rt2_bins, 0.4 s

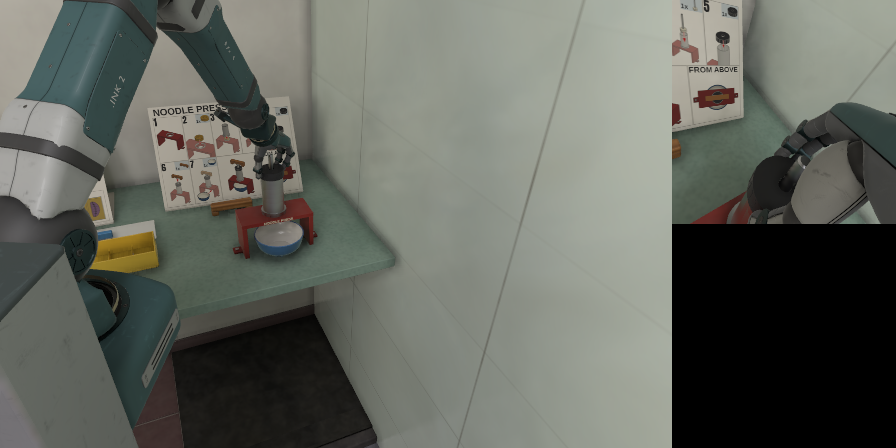R 675 -126 1038, 17 24 -96, 82 -58 0, 52, tips 15 13 124, 22 78 125, 4 82 126. Base. Camera -315 -331 1525, 84 3 -54, 5 -100 2

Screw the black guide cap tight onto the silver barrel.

0 128 127 128 129 126 124 162 127 128 129 128 128 128 128 127 128 128 128 128
